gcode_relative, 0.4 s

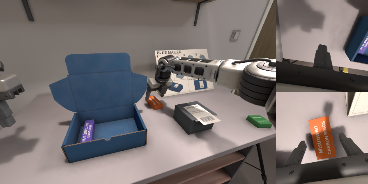R 657 -179 53, 36 9 -93, 23 -97 0, 82. L 413 302 143, 0 0 -100, 12 -99 0, 0. Base. Camera 131 -13 347, 89 -12 -44, -14 -99 0

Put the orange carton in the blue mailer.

T1 G91 G1 X0.3 Y-0.2 Z-12.4 A0.0 B0.0 C0.0 S82.3
T2 G91 G1 X0.0 Y0.0 Z0.0 A0.0 B0.0 C0.0 S0.2
